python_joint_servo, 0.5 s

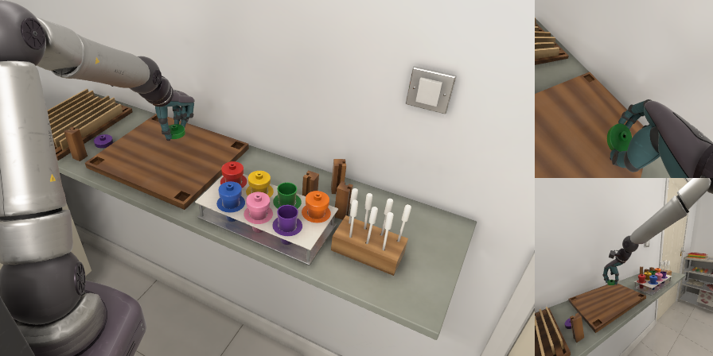R joints -22 33 -23 94 15 19 0, 644 41 105, 0 0 -100, 99 -11 0, 45, tips 15 15 125, 24 75 125, 6 75 125, -10 42 56, -22 42 51. Torso joints 697. Base. Camera -289 -422 762, 76 18 -63, 23 -97 -1
arm.servo_j([-0.379, 0.575, -0.404, 1.635, 0.262, 0.334, -0.004])
arm.gripper.move(0.045)
arm.move_thumb(0.015, 0.015, 0.125)
arm.move_index(0.024, 0.075, 0.125)
arm.move_middle(0.006, 0.075, 0.125)
arm.move_ring(-0.010, 0.042, 0.056)
arm.move_little(-0.022, 0.042, 0.051)
torso.move(0.697)
base.move(0.000, 0.000, 0.000)

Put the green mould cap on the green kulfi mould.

arm.servo_j([-0.155, 0.404, -0.405, 1.819, 0.324, 0.315, -0.188])
arm.gripper.move(0.030)
arm.move_thumb(0.016, 0.025, 0.124)
arm.move_index(0.024, 0.069, 0.125)
arm.move_middle(0.006, 0.071, 0.124)
arm.move_ring(-0.010, 0.044, 0.055)
arm.move_little(-0.021, 0.042, 0.051)
